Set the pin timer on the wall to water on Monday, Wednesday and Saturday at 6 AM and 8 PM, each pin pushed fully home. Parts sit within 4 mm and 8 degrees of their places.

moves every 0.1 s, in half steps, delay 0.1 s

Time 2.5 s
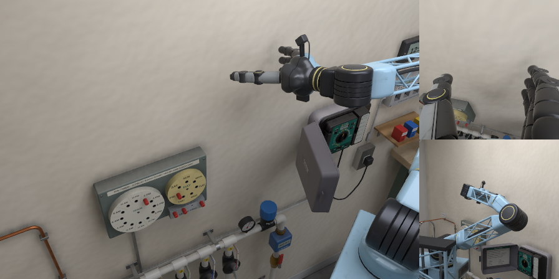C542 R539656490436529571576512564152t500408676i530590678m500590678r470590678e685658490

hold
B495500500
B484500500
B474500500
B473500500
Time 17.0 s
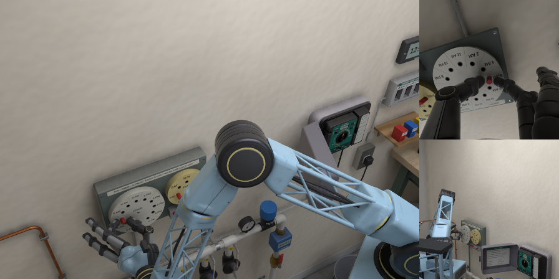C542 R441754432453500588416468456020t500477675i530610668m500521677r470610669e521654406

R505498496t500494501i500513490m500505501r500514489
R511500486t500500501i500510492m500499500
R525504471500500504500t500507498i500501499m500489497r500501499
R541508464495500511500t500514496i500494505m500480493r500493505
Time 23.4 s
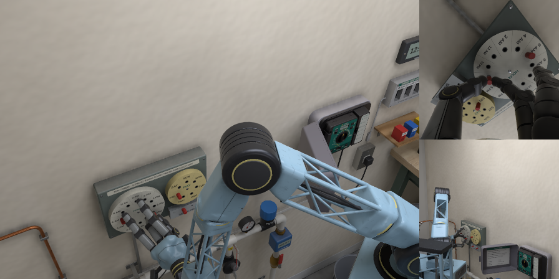C542 R463760443453500589443424470006t500485674i530599675m500514677r470595676e523649397

R495500511
hold
hold
R498500503502500497500t500512495m500478490
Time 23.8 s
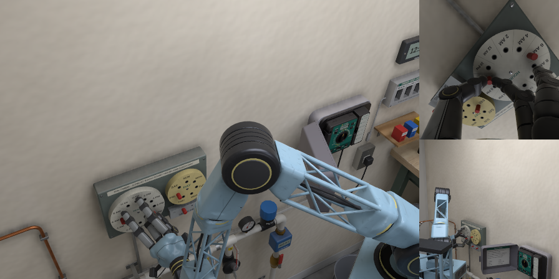C542 R462760444453500588443424470006t500485674i530599675m500514677r470595676e523649398

R498500503503500495500t500501500m500498500
Rt500499500m500501500
hold
Rt500500499m500501500
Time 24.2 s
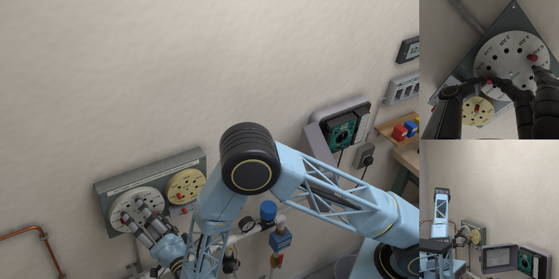C542 R462761444453499588441425469009t500483675i530599675m500515678r470595676e523650397

Rt500499500
Rt500496500m500504500
Rt500493500i500512492m500507500r500514493
Rt500491501i500515491m500508501r500520489
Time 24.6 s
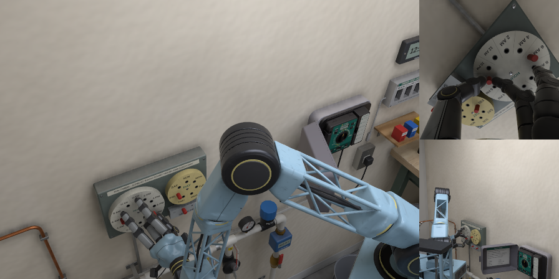C542 R462761444453500588441425469012t500481674i530600675m500517677r470595676e523649397

Rt500491502i500516490m500508501r500520488
R501500503t500492502i500514490m500507501r500516489
R505500496t500496501i500511491m500504501r500512490
R511500486t500501500i500507494m500497499r500507494e501498498
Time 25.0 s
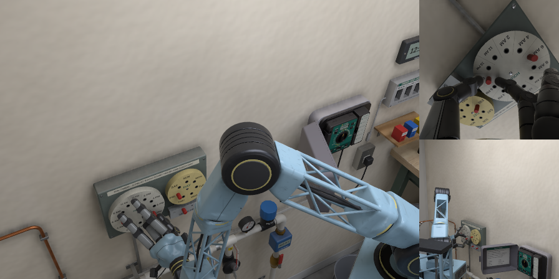C542 R462761444453500588441425469027t500474675i530619662m500524678r470619662e523649397

R528504470502500497500t500509498i500501499m500486496r500498501e501498491
R545510464505500489500t500516495i500495504m500476491r500492506
R565522486511500478500t500500501i500502498m500502502r500502498
R578532515516500470500m500510504
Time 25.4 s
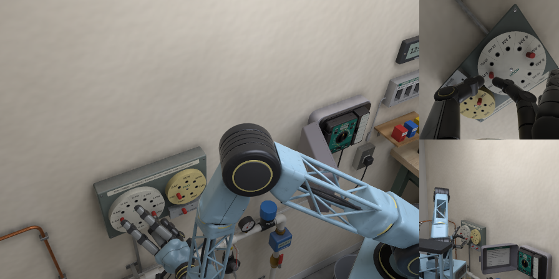C542 R469762438453500588438429467002t500483673i530620661m500509672r470618662e523650394

R580538535518500467500
R569536540518502467500
R553530544515502472500
R536522545511502478500
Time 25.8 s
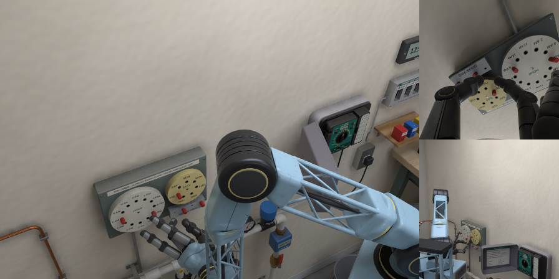C542 R484769445453500588423451459022t500476676i530625657m500522678r470624657e520654395

R512512542506502490500
R494504536
R489502526
R491500518500500500500
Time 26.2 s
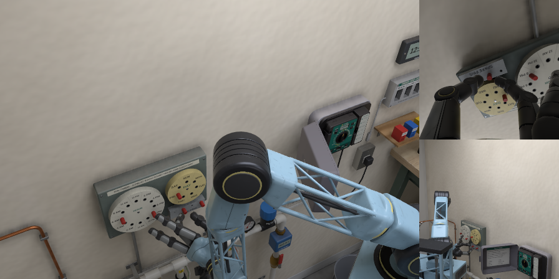C542 R486771453453500588420458458022t500476676i530625657m500522678r470624657e520656398

hold
hold
hold
hold
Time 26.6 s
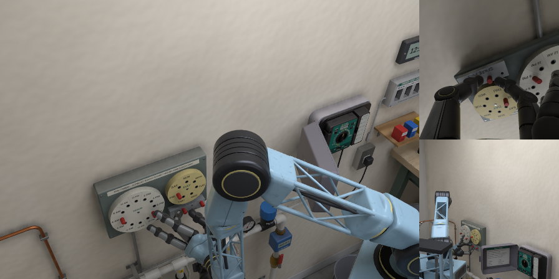C542 R485772454453500588420458457022t500476676i530625657m500522678r470624657e520656398

hold
R497498505t500504500m500497500
R495498509t500505500m500496500
R498498508t500505500m500496500
Rt500505500m500496500
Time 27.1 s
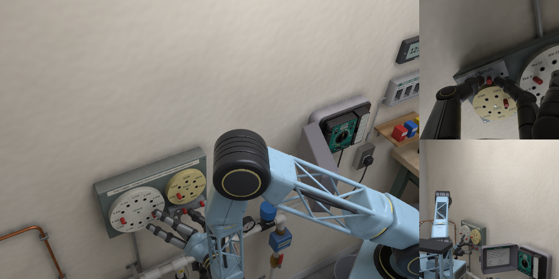C542 R485771455453500588420458458015t500480676i530625657m500519678r470624657e520656399

Rt500505500m500496500
R499500502t500505500m500496500
Rt500501500m500499500
R500500500t500509496i500497503m500486494r500497503
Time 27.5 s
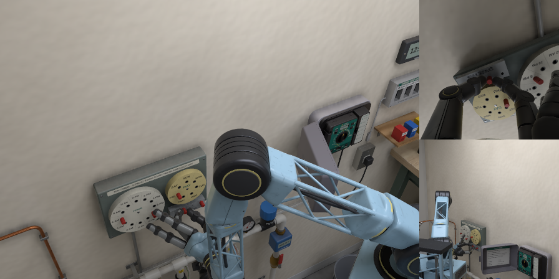C542 R485771455453500588420458458010t500483676i530625657m500517678r470624657e520656399

R504500493t500518491i500493506m500472486r500494505
R510500483t500525487m500462478r500493506
R517500468i500492506m500464479r500492506e499500490
R521496459501500498500i500492506m500463479r500492506
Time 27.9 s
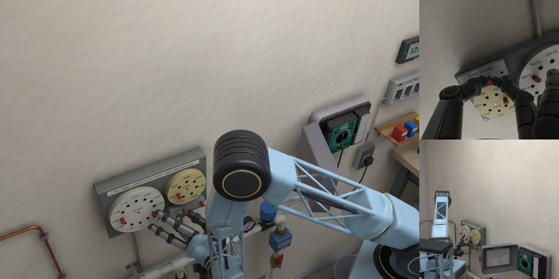C542 R487771452453500588420458457006t500485675i530617663m500515677r470617663e520656397

R525476447i500492506r500492506
R525450443502500497500i500492505r500492505
R514420457504500493500i500492505r500492505
R500404481505502491500i500492505r500492505
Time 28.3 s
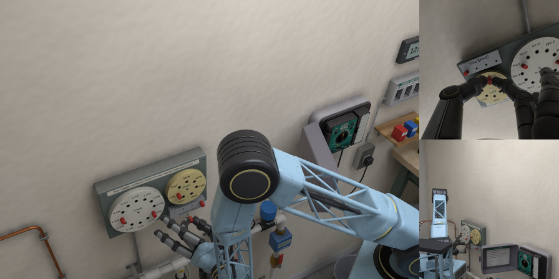C542 R491762441452500588419461456006t500485675i530607670m500515677r470607670e525647391

R489406507504502493500i500492505r500492505
R481422524503500495500r500492504
R479448531502500497500
R479470534r500495502
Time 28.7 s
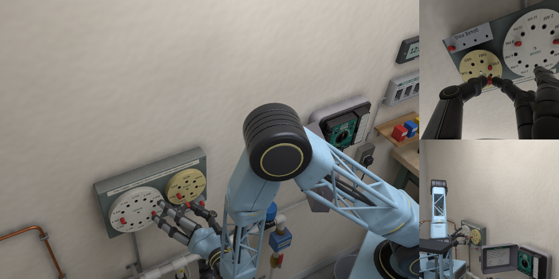C542 R488746445453500588417466456006t500485675i530600675m500515677r470598675e537631393

R483486527
R489494519
hold
hold
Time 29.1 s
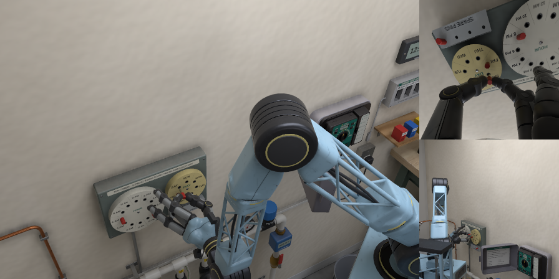C542 R485744449453500588417466456006t500485675i530600675m500515677r470596676e538630395

R500500500501500498500
hold
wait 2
R501500503
R499500506
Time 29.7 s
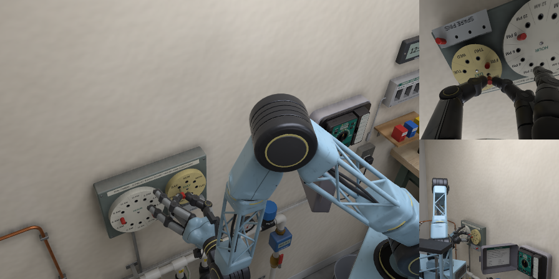C542 R485744449453500588417467456006t500485675i530600675m500515677r470596676e538630395

R498498511
R498496511
R496498510
R495500509e501500514
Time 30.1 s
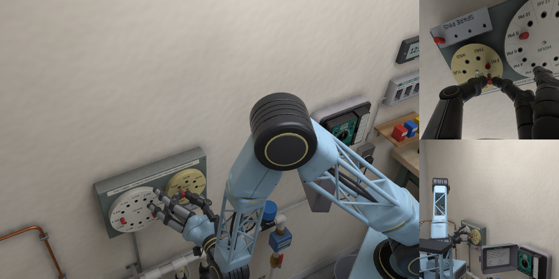C542 R485744451453500589417467456006t500485675i530600675m500515677r470596676e538630396

R494500510e501500514
R497500512
R497498512
R496500510
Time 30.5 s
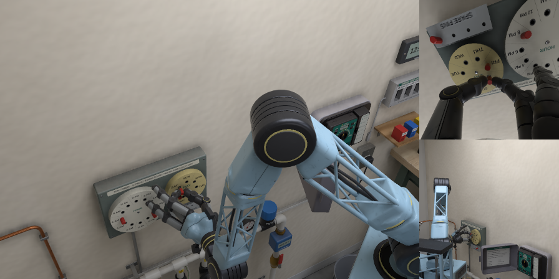C542 R484744453453500589417467456006t500485675i530600675m500515677r470596676e538630398

R495500511
R496500510
R497500505
hold
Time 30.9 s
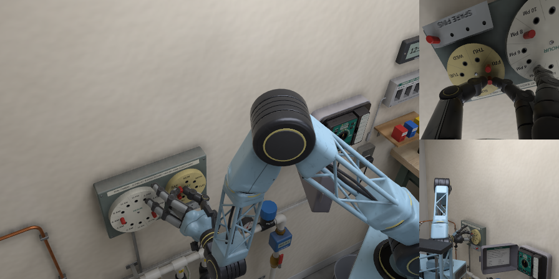C542 R483744455453500588417467456006t500485675i530600675m500515677r470596676e538630399

R498500503
hold
Rt500518492m500469484
R498500503501500498500t500507497m500488495
R499500502502500497500t500499500m500499500
Rm500501500
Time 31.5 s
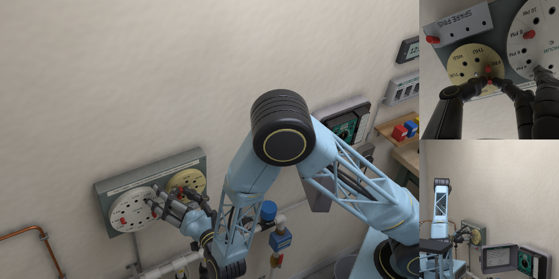C542 R483744455454500589416468456007t500485675i530600675m500515677r470596676e538630399

Rt500499500
Rm500501500
Rt500498500m500502500
Rt500494500i500507496m500505500r500508496
Rt500492501i500514491m500506501r500518490
Rt500491501i500519487m500507501r500520488
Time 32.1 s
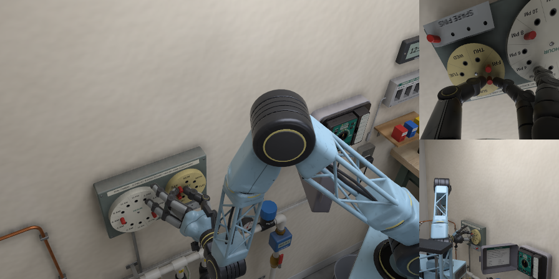C542 R483744455454500589416468456014t500481674i530603673m500519677r470600674e538630399

Rt500491501i500516488m500506501r500518488
Rt500493501i500511491m500505501r500512491
R503498495t500496501i500508494m500503501r500509493
R508500486t500502500i500503497m500497499r500504497
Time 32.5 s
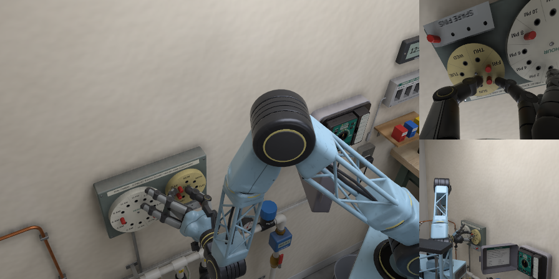C542 R483744455454500589416468456026t500474675i530621660m500523677r470621660e538630398

R515506467t500510498i500496503m500486496r500498501
R520516456t500516495i500492506m500477491r500493506
R510530469499500502500t500500501i500503498m500503502r500502498
R493540496498500503500t500495502i500505496
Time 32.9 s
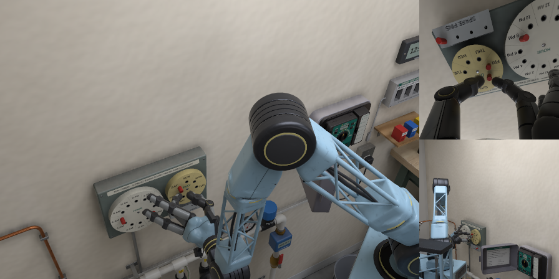C542 R486746448453500588416468456002t500483673i530618662m500508672r470620661e536633395

R484532518498500503500
R483514527
R488500523i500501499
R492498516
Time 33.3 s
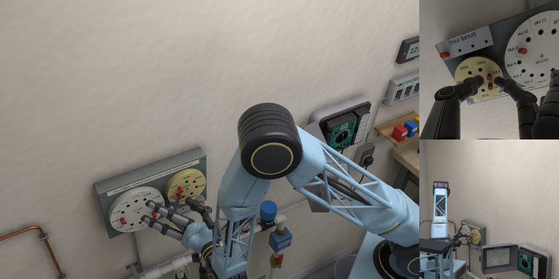C542 R483751451453500588417466456022t500476676i530624657m500522678r470624657e532637397

R496498510
hold
hold
R500500500
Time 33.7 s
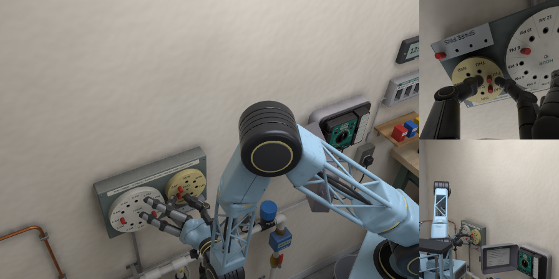C542 R482751453453500588417466456023t500476676i530624657m500522678r470625657e533636398

hold
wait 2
R498502503t500503500m500496500
R496502507t500505500m500494500
R496500507
